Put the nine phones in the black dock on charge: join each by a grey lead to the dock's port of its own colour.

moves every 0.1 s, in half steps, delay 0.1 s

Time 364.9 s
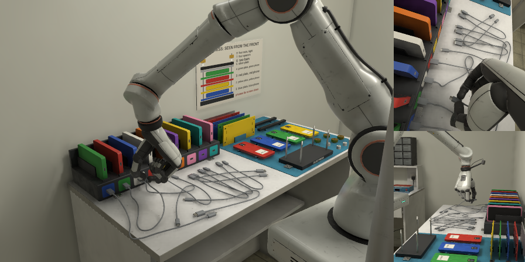C519 R461625491449586493578549538000t524552654i526579657m509564589r486561579l469559572e547499441

R485478481483494533500
R484478481483494533500
R484478481481494533500
R484480481481494533500
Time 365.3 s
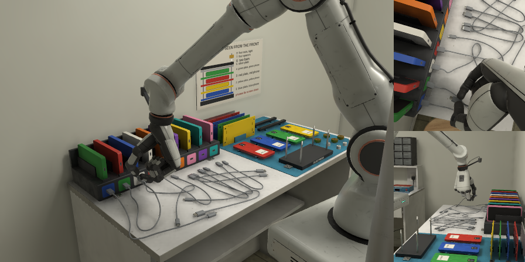C519 R456619487430570482562571534000t524552654i526579657m509564589r486561579l469559572e556494441

R483484483479494532500
R481484482477496530500
R481486486476496530500
R485490489476496530500
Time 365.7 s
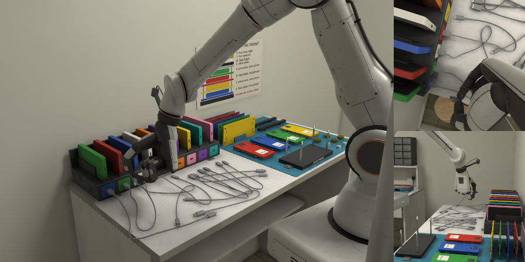C519 R451615482417549471543587523000t524552654i526579657m509564589r486561579l469559572e560493442

R487494491476496530500
R489496493476498530500
R492500495476498528500
R496500498480500524500
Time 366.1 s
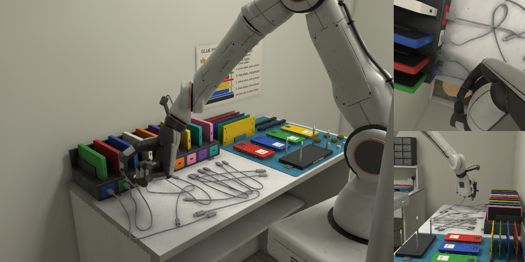C519 R447613480410525464524597507000t524552654i526579657m509564589r486561579l469559572e559495447

R498498500486500521500
R500498500493500513500
hold
hold
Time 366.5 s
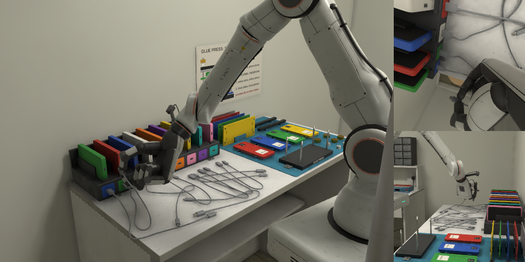C519 R447612480408511463512599499000t524552654i526579657m509564589r486561579l469559572e557497452

hold
hold
R487500515500494500500
R473502534500488498500
R464510545500482498500
